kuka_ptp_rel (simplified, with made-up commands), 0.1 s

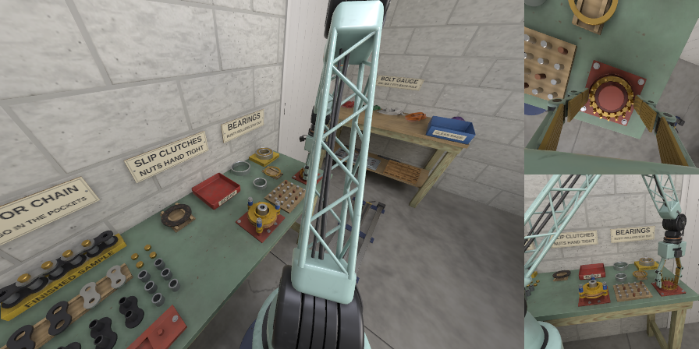R joints 64 39 104 0 37 -76, 366 -682 46, 0 0 -100, 20 -98 0, 113. Torso joints 27. Base. Camera 36 144 670, 51 -60 -61, -76 -65 0

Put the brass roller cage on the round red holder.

GRIP(117.4)
